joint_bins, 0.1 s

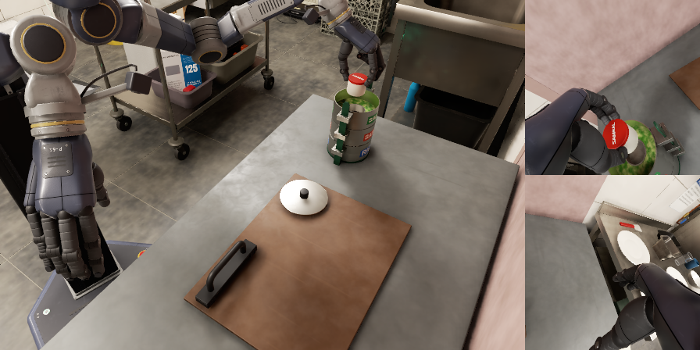R joints 0 110 -95 83 76 -100 109, 494 30 315, 0 0 -100, 87 -48 0, 96, tips 15 -12 123, 21 106 124, 4 106 125, -13 107 122, -28 104 102. L joints 91 64 -40 64 60 -77 -27, 368 710 242, 10 3 -99, -92 -38 -10, 39, tips 15 -19 124, 24 -72 126, 6 -73 125, -10 -43 56, -22 -42 51. Torso joints 599. Base. Camera 890 1 738, -56 44 -70, 62 78 -1

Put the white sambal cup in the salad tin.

128 128 128 128 128 128 128 255 128 128 128 128 128 128 128 128 128 128 128 128 128 128 128 130 123 124 128 122 137 135 63 128 128 128 128 128 128 128 128 128 128 128 128 128 128 128 129 128 128 128
